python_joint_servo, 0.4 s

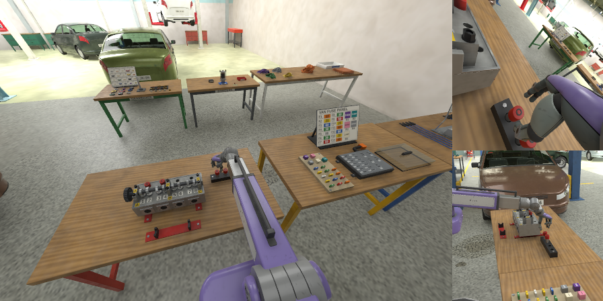R joints 3 81 113 25 -52 -43, 723 41 126, -1 0 -100, 86 50 0, 54, tips 15 13 122, 23 82 123, 6 82 123, -9 32 78, -19 32 70. Torso joints 697. Base. Camera 38 150 905, 72 -18 -67, -25 -97 0
arm.servo_j([0.051, 1.419, 0.113, 0.435, -0.908, -0.756])
arm.gripper.move(0.054)
arm.move_thumb(0.015, 0.013, 0.122)
arm.move_index(0.023, 0.082, 0.123)
arm.move_middle(0.006, 0.082, 0.123)
arm.move_ring(-0.009, 0.032, 0.078)
arm.move_little(-0.019, 0.032, 0.070)
torso.move(0.697)
base.move(0.000, 0.000, 0.000)

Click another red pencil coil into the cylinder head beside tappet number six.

arm.servo_j([0.053, 1.408, 0.113, 0.429, -0.894, -0.753])
arm.move_thumb(0.015, 0.012, 0.122)
arm.move_middle(0.005, 0.082, 0.123)
arm.move_ring(-0.009, 0.032, 0.077)
arm.move_little(-0.018, 0.032, 0.070)
